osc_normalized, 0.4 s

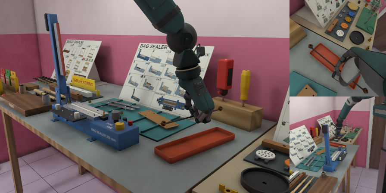R 179 -637 885, 55 10 -83, -68 -51 -52, 0, tips 18 38 106, 19 52 108, 7 45 64. Base. Camera -499 -459 1138, 96 -5 -26, -6 -100 -1

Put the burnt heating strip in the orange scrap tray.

[0.003, 0.003, -0.034, -0.003, 0.005, 0.005, 1.00, 0.000, 0.000, 0.000, 0.005, -0.012, -0.001, 0.000, 0.000, 0.000, 0.000, 0.000, 0.000]
